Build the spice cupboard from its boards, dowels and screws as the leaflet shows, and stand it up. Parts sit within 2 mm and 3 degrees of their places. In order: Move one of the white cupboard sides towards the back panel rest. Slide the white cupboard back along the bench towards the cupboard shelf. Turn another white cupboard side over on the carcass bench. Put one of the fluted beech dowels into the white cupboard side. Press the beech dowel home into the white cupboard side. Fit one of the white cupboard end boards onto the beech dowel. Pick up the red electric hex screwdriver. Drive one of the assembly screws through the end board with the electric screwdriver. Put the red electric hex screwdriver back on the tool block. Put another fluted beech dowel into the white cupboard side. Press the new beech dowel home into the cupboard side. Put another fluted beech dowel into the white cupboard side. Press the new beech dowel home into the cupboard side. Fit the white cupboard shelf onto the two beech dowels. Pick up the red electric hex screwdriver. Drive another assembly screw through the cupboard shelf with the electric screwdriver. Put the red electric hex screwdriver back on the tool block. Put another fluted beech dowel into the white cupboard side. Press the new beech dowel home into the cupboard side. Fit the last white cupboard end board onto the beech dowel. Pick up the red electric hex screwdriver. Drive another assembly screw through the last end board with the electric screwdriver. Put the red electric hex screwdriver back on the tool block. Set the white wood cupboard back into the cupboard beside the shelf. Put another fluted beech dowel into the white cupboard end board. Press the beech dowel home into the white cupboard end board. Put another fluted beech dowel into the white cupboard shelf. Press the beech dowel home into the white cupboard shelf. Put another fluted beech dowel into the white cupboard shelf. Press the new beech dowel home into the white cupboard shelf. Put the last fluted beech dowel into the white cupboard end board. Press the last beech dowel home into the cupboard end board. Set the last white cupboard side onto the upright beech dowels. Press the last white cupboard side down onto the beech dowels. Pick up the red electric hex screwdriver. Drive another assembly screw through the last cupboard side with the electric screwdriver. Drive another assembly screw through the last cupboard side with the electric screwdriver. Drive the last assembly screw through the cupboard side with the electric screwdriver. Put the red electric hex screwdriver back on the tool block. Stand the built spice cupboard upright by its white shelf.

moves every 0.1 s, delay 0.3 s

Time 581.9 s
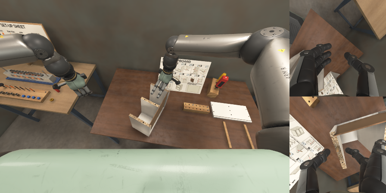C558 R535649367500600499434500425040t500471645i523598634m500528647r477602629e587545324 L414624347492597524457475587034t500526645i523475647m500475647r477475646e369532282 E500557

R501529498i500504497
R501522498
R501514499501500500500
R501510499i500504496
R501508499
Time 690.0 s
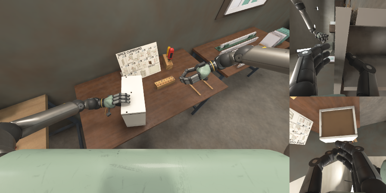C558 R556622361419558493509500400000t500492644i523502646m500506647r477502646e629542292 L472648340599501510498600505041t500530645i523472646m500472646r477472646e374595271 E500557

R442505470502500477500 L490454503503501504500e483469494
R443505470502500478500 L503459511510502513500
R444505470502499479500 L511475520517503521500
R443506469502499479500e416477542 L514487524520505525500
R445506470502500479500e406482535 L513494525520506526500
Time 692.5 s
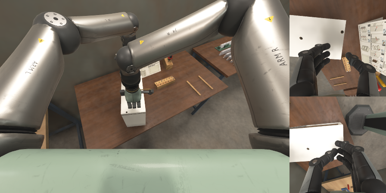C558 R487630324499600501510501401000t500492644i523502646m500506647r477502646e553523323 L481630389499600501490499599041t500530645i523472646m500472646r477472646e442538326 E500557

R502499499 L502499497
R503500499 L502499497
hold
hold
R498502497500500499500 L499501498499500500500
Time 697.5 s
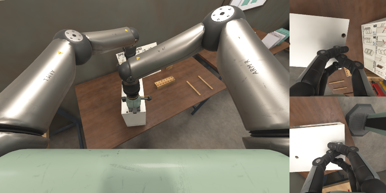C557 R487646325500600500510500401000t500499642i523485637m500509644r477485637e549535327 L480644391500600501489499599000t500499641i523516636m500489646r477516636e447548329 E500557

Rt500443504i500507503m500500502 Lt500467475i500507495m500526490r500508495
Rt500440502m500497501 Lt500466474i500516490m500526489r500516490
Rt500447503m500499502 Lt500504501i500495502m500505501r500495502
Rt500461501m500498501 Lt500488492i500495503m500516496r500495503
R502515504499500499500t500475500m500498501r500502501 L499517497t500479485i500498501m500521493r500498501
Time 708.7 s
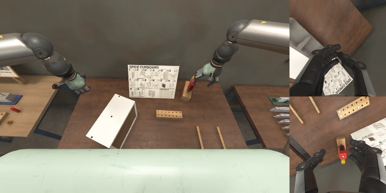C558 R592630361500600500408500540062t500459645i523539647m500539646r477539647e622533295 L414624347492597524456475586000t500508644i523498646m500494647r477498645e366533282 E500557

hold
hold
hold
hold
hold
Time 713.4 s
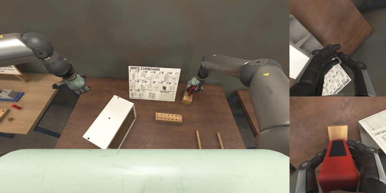C558 R599678381500600499407500537046t500467645i523531647m500531647r477531647e598565317 L414624347492597524456475586000t500508644i523498646m500494647r477498645e368533282 E500557

Rt500499500r500495500
Rr500495500
Rt500498500r500495500
Rr500495500
Rr500495500
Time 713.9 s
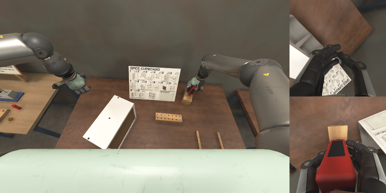C558 R599678381500600499407500537041t500472645i523530647m500530647r477524647e598565317 L414624347492597524456475586000t500508644i523498646m500494647r477498645e368533282 E500557

Rr500495500
Rr500495500
Rr500495500
Rr500495500
Rr500495500
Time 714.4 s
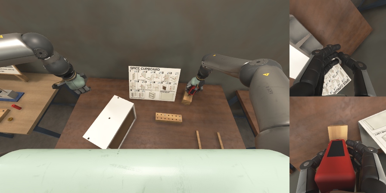C558 R599678381500600499407500537042t500470645i523530647m500530647r477517647e598565317 L414624347492597524456475586000t500508644i523498646m500494647r477498645e368533282 E500557

Rr500495500
Rr500495500
Rr500495500
Rt500509498i500495499m500495499r500496498
Rt500525491i500486496m500486496r500489494
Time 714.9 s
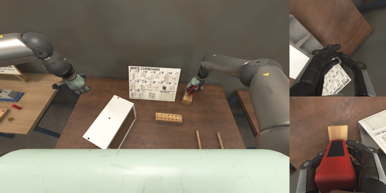C558 R599678381500600499407500537042t500470645i523530647m500530647r477510647e598565317 L414624347492597524456475586000t500508644i523498646m500494647r477498645e368533282 E500557

Rt500500501i500497500m500497500r500498500
Rt500511497i500493499m500492499r500496499
Rt500525490i500484496m500483496r500491496
Rt500540478i500477492m500475492r500483490
Ri500477492
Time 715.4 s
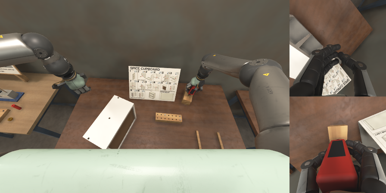C558 R599678381500600499407500537037t500474644i523528646m500529646r477500644e598565317 L414624347492597524456475586000t500508644i523498646m500494647r477498645e368533282 E500557

Rt500538479i500474492m500472491r500490495
Rt500536480i500473491m500471490r500496499
Rr500499500
hold
hold
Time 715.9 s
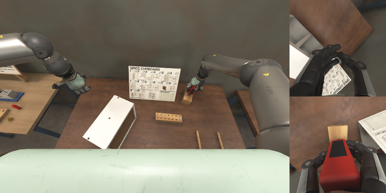C558 R599678381500600499407500537035t500477643i523528647m500530647r477486636e598565317 L414624347492597524456475586000t500508644i523498646m500494647r477498645e368533282 E500557

hold
R500498498
R500497498
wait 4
R500498498
hold
hold
R500489498
R500481498
R500476498
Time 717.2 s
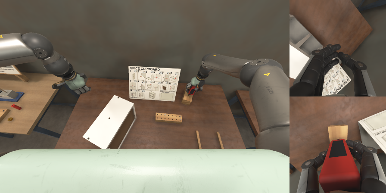C558 R599678381500600499407500537035t500477643i523528647m500530647r477485636e598565317 L414624347492597524456475586000t500508644i523498646m500494647r477498645e368533282 E500557

R500474497
R500472498
R500473498
R500470498
R500466495500503500500
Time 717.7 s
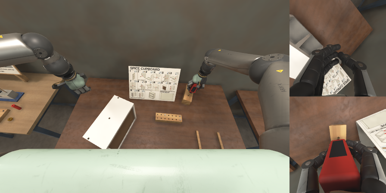C558 R599669381500600499407500537035t500477643i523528647m500530647r477485636e603559316 L414624347492597524456475586000t500508644i523498646m500494647r477498645e368533282 E500557

R504461485500512500500
R507460474500521501500t500535481
R509464470501524501500
R509469472501522501500e527487475
R506477479500517501500e517490483
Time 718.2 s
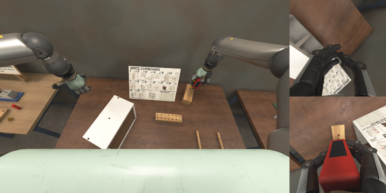C558 R600652378500600499410500544035t500477643i523528647m500530647r477485636e611549311 L414624347492597524456475586000t500508644i523498646m500494647r477498645e368533282 E500557

R503485487499511501500e508493491
R500493494499505501500
hold
R499497499
R500498498500500500500
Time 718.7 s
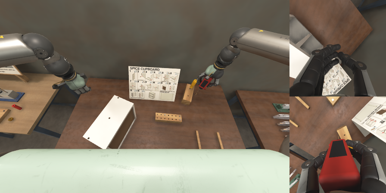C557 R603638367499600501431498572035t500477643i523528647m500530647r477485636e624543300 L414624348492597524456475586000t500508644i523498646m500494647r477498645e368533283 E500557

hold
B498506499
B494516498
B489528497
B485538496
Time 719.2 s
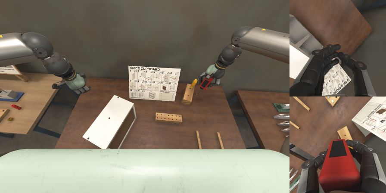C558 R603638366498600501432498573035t500477643i523528647m500530647r477485636e624542299 L414624347492597524456475586000t500508644i523498646m500494647r477498645e368533282 E500557

B481547495
B479553495
B477558495
B477560494
B477560493
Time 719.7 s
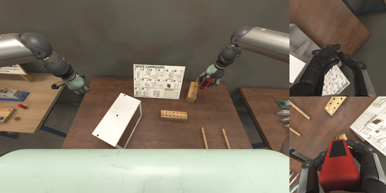C558 R602638366498600500432498573035t500477643i523528647m500530647r477485636e623542298 L413624347492597524456475586000t500508644i523498646m500494647r477498645e366533281 E500557

B478557494
B480551495
B482544495
B486536496
B490525497
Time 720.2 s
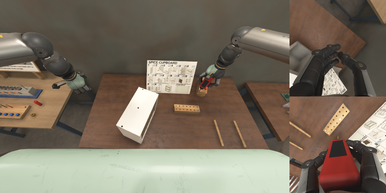C558 R603638367498600500432499573035t500477643i523528647m500530647r477485636e625542299 L414624348492597524456475586000t500508644i523498646m500494647r477498645e368533282 E500557

Rt500535482m500470489 B495514499
hold
hold
hold
hold
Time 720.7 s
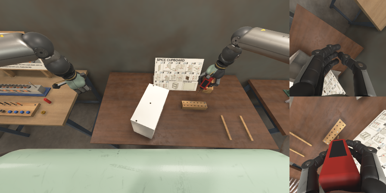C557 R604637367499600501432499573035t500477643i523528647m500530647r477485636e626542300 L415624348493597524456475586000t500508644i523498646m500494647r477498645e370533284 E500557

hold
hold
hold
hold
hold
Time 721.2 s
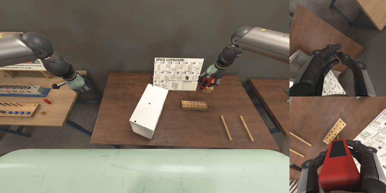C558 R603638366498600500432498573035t500477643i523528647m500530647r477485636e624542299 L414624347492597524456475586000t500508644i523498646m500494647r477498645e367533282 E500557

hold
R500506498
R500515498
R500525498
R500533498500501500500
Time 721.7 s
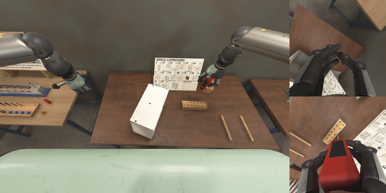C558 R603638367498600500432499573035t500477643i523528647m500530647r477485636e624542299 L414624347492597524456475586000t500508644i523498646m500494647r477498645e368533282 E500557

R501535498
R502531499
R501521499
R499513498500500500500
R499505498
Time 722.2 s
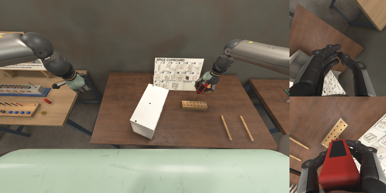C558 R604653366498600500433499574035t500477643i523528647m500530647r477485636e623549301 L414624347492597524456475586000t500508644i523498646m500494647r477498645e368533282 E500557

hold
Rt500534483i500472490
hold
hold
hold
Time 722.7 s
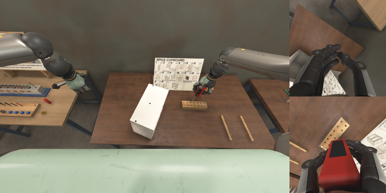C558 R604661366499600500433499574035t500477643i523528647m500530647r477485636e621553302 L414624347492597524456475586000t500508644i523498646m500494647r477498645e368533282 E500557

hold
R499498499
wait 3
R499502499
R498506499
R499507498
R499505498
R500503498
R500502499
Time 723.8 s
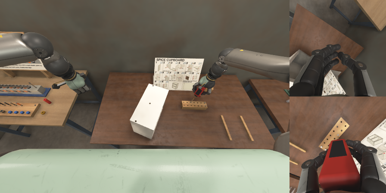C558 R603662367498600500433499574035t500477643i523528646m500530647r477485636e621554303 L414624347492597524456475586000t500508644i523498646m500494647r477498645e368533282 E500557

R500503499
R499504499e495501504
R499504499e495501504
R500505498e495502505
hold
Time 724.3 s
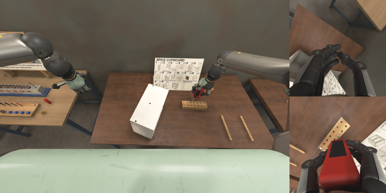C558 R603665366498600500433499574035t500477643i523528646m500530647r477485636e620556303 L414624347492597524456475586000t500508644i523498646m500494647r477498645e368533282 E500557

hold
R501497498
R501490498
R500484499
R499482498
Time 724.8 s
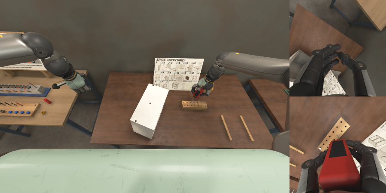C557 R603666367499600500433499574035t500477643i523528646m500530647r477485636e619556305 L414624348492597524456475586000t500508644i523498646m500494647r477498645e368533283 E500557

R500482497
R499482498
R500481499
R500480500
R500481499
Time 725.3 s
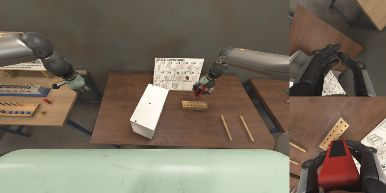C558 R603660366498600500433499574035t500477644i523528646m500530647r477485636e621552302 L414623347492597524456475586000t500508644i523498646m500494647r477498645e368533282 E500557

R499484498
R499489498
hold
hold
hold
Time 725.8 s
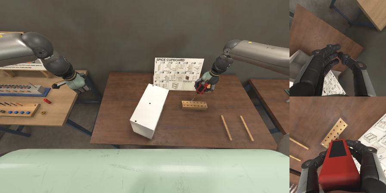C558 R603651366498600500433499574035t500477644i523528646m500530647r477485636e623548301 L414624347492597524456475586000t500508644i523498646m500494647r477498645e368533282 E500557

R497489499 L509500497499503499500
R492477499 L519502494497506498500
R488465499 L531503491496509497500
R485458499t500534484m500470488e495477503 L541505490495512496500
R483452500e492469504 L549506489494514495500
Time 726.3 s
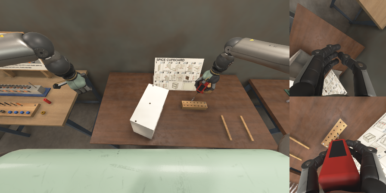C558 R602647367498600500433499574035t500477644i523528646m500529647r477485636e623547301 L417624347494597523459477588000t500508644i523498646m500494647r477498645e368533283 E500557

R482450500e489464504 L553506488493516494500
R482450499e487463503 L555506487493517493500
R481450500e484463503 L555507487494517493500
R478451500500498500500e481463503 L554507487495516492500
R474455499500495500500e480469505 L553507487495516492500
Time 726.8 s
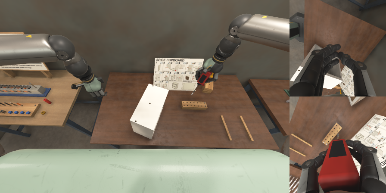C558 R594624367499600500433499574035t500477644i523528646m500529646r477485636e621534300 L442627341506599512481490598000t500508644i523498646m500494647r477498645e377532294 E500557

R466461501500490500500e475472508 L554506487496516491500
R459471502500484500500e469474511 L554506488496516491500
R453481502500479500500e467481514 L553507488497516491500
R449489502500476500500e467488517 L552507488497516490500
R449495502500475500500e466493518 L546506489498513491500
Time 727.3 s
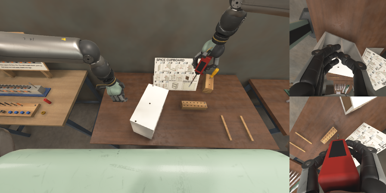C558 R579601368499600500425499566035t500477644i523528646m500529646r477485636e612515301 L472631335522598498511500599000t500508644i523498646m500494647r477498645e390533308 E500557

R449498502500474500500e464495518 L539505490499511492500
R448498502500473500500e461496517 L529503492499508494500
R448497502500473500500e460497516 L517501495499505496500
R448498502500473500500e459498514 L507500496
R449499501500474500500 L501500498
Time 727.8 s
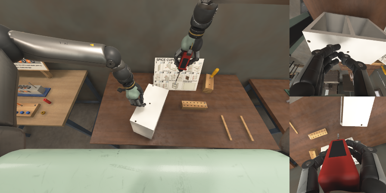C558 R552598370499600499403499525035t500477644i523528646m500529646r477485636e595508308 L498635329534593486537500593000t500508644i523498646m500494647r477498645e405539318 E500557

R452498501500476501500
R457498501500478501500
R469498501501483500500
R480499500501489500500
R492498499500495501500
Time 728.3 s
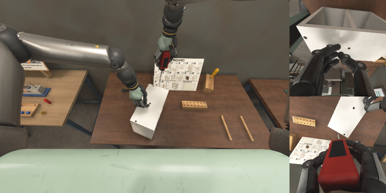C558 R525598372499600498403499477035t500477644i523528646m500529646r477485636e575507315 L501636328536592484539500592000t500508644i523498646m500494647r477498645e409541320 E500557

hold
hold
R501498498
hold
hold
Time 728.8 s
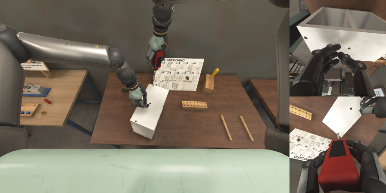C558 R518598372499600498407499463035t500477644i523528646m500529646r477485636e566507316 L501636328536592484539500592000t500508644i523498646m500494647r477498645e408541319 E500557

hold
R501499498 L499499498
hold
hold
L501499499
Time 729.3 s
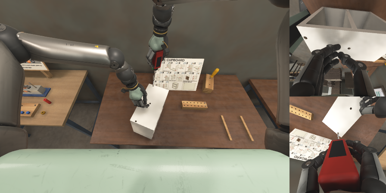C558 R518598372499600498407499463035t500477644i523528646m500529646r477485636e566507316 L501636328536592484539500592000t500508644i523498646m500494647r477498645e408541319 E500557

hold
R500500498 L500504499
R500502498 L499513500
R499505498 L499518500
R499506499501500499500 L500517500
R500504499 L501514500501500500500
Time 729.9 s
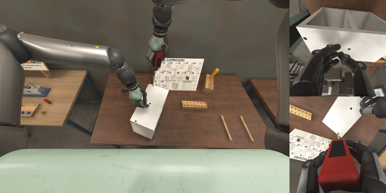C558 R517599372499600498407499463035t500477644i523528646m500529646r477485636e566507316 L501637328536592485539500592000t500508644i523498646m500494647r477498645e408541320 E500557

L500512499
L499512499
L499511501
hold
Li500493506
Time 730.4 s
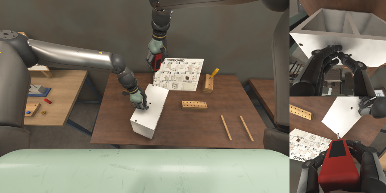C557 R517601373500600500407500463035t500477644i523528646m500529646r477485636e566509318 L501643329536592485539499592000t500508644i523503641m500494647r477498645e409546322 E500557

R500499500
hold
hold
R501498500
hold
R501499501
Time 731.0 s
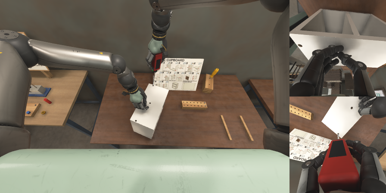C557 R517601373500600499407500463035t500477644i523528646m500529646r477485636e565509318 L501643329536592486539499592000t500508644i523506639m500494647r477498645e409546321 E500557

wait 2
L500507500
L500506500
L500505500
hold
L500505500
hold
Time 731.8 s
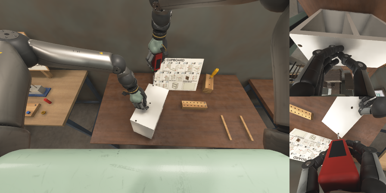C557 R517601373500600499407500463035t500477644i523528646m500529646r477485636e565509318 L501643329536592486539499592000t500508644i523506639m500494647r477498645e410546321 E500557

hold
R501500499499500500500
R501501500
R500503500
R500503500
R501504499
R501504499500500501500
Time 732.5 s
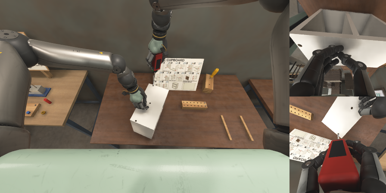C557 R517602373500600498407499463035t500477644i523528646m500529646r477485636e565509318 L501643329536592486539499592000t500508644i523505640m500494647r477498645e410546321 E500557

R501505499
R501505500
R500507500
R500508499
R501509499
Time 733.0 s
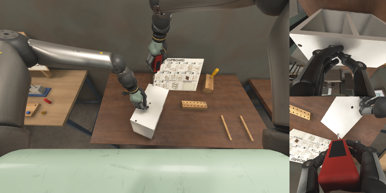C557 R517605373499600498407499463035t500477644i523528646m500529646r477485636e566511319 L501643329536592486539499592000t500508644i523505640m500494647r477498645e410546321 E500557

R501508499
R501509499
R501511499
Rt500537478i500475492m500474492
R502512499 L500505500
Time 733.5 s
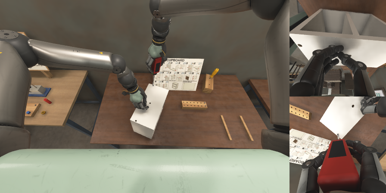C557 R517608374499600499407499463035t500477644i523528646m500529646r477485636e566513320 L501643330536592486539499592000t500508644i523506640m500494647r477498645e410546321 E500557

hold
R501512499
hold
R501512498
hold
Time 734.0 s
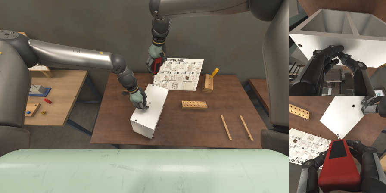C557 R517609374499600499407499462035t500478643i523528646m500531646r477485636e566513321 L501643330536592486539499592000t500508644i523506640m500494647r477498645e410546322 E500557

R501512499
hold
R501512498
hold
R501512498
